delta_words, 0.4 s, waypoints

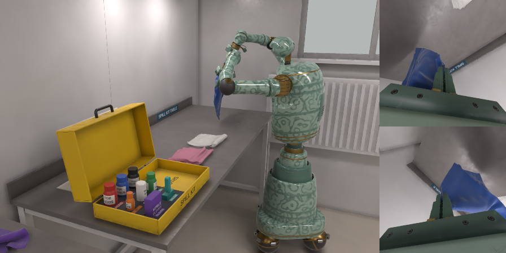R 266 264 2413, -44 88 19, 49 41 -77, 3. L 178 373 2106, -42 86 30, -90 -34 -27, 2. Base. Camera 667, 0 30 96, 100 1 0

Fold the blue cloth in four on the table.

R right 25 down 15 away 9 tipaway 6 ccw 13 tipright 5 open 2 L right 20 up 45 near 22 tipnear 8 cw 6 close 2 B500500500
